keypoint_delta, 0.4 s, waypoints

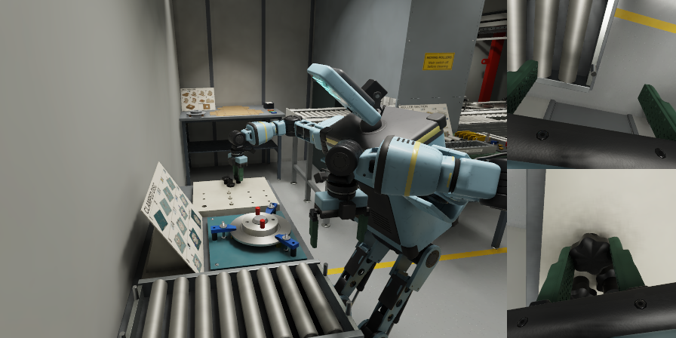R -85 591 1510, 1 100 0, 58 0 -81, 38. L 200 423 662, 0 100 0, 98 0 18, 110. Base. Camera 622, 0 34 94, 100 1 0

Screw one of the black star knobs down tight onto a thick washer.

R501486500506500489490500511 L499500500501501501501501502 B500500500
